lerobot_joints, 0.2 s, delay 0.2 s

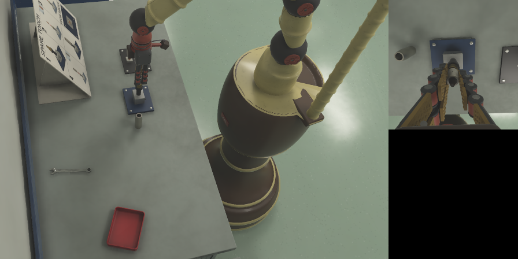R joints 20 8 29 100 0 43 -11, 512 -171 143, -1 1 -100, -16 -99 -1, 17. Torso joints 247. Base. Camera 932 759 1432, -33 -43 -84, -90 42 14
{"j1.pos": 19.8, "j2.pos": 8.2, "j3.pos": 29.2, "j4.pos": 100.4, "j5.pos": 0.5, "j6.pos": 42.5, "j7.pos": -11.0, "grip.pos": 13, "t1.pos": 246.9, "forward.pos": 0.0, "left.pos": 0.0, "turn_left.pos": 0.0}

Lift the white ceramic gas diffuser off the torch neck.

{"j1.pos": 18.5, "j2.pos": 3.9, "j3.pos": 25.9, "j4.pos": 100.8, "j5.pos": 0.4, "j6.pos": 49.8, "j7.pos": -9.5, "grip.pos": 9, "t1.pos": 247.0, "forward.pos": 0.0, "left.pos": 0.0, "turn_left.pos": 0.0}
